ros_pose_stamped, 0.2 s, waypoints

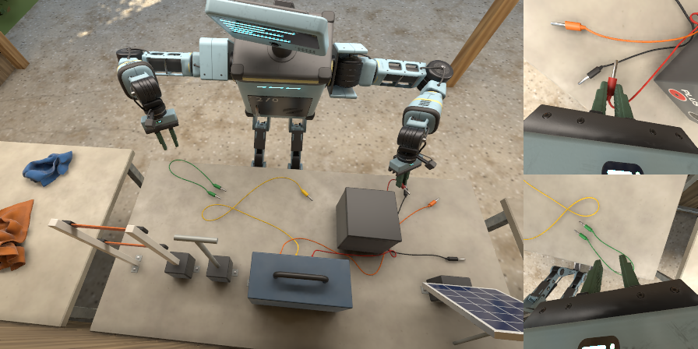R 386 -383 230, 31 14 -94, 42 -91 0, 31. L 391 497 75, 34 18 -92, 50 -86 2, 14. Base. Camera 930 19 997, -50 -7 -86, -9 100 -2
right_pose: {position: {x: 0.3860, y: -0.3832, z: 0.2300}, orientation: {x: -0.961, y: -0.213, z: -0.172, w: 0.036}}
right_gripper: {position: 0.0308}
left_pose: {position: {x: 0.3913, y: 0.4968, z: 0.0747}, orientation: {x: -0.946, y: -0.258, z: -0.190, w: 0.043}}
left_gripper: {position: 0.0135}
base: {forward: 0.0000, left: 0.0000, turn_left: 0.000}

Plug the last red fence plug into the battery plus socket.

right_pose: {position: {x: 0.3858, y: -0.3830, z: 0.2304}, orientation: {x: -0.960, y: -0.217, z: -0.172, w: 0.036}}
left_pose: {position: {x: 0.3850, y: 0.4382, z: 0.0711}, orientation: {x: -0.974, y: -0.112, z: -0.194, w: 0.016}}
left_gripper: {position: 0.0005}
base: {forward: -0.0001, left: 0.0000, turn_left: 0.000}
